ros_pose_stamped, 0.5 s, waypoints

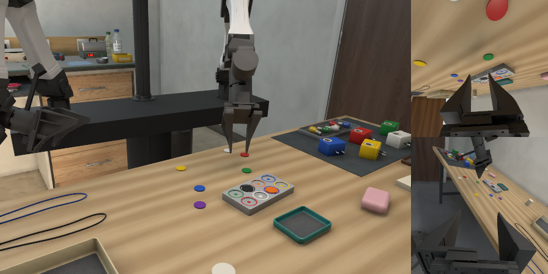R 293 -280 915, 54 80 -26, 84 -48 26, 75. L 492 53 856, 53 -30 -79, 49 87 0, 36. Camera 1075 -390 1168, -80 48 -36, 50 87 4
right_pose: {position: {x: 0.2926, y: -0.2803, z: 0.9154}, orientation: {x: -0.641, y: -0.466, z: -0.572, w: 0.210}}
right_gripper: {position: 0.0750}
left_pose: {position: {x: 0.4924, y: 0.0533, z: 0.8562}, orientation: {x: 0.240, y: 0.915, z: -0.082, w: 0.314}}
left_gripper: {position: 0.0360}

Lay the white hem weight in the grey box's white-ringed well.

left_pose: {position: {x: 0.4059, y: 0.0915, z: 0.8362}, orientation: {x: 0.249, y: 0.911, z: -0.089, w: 0.317}}
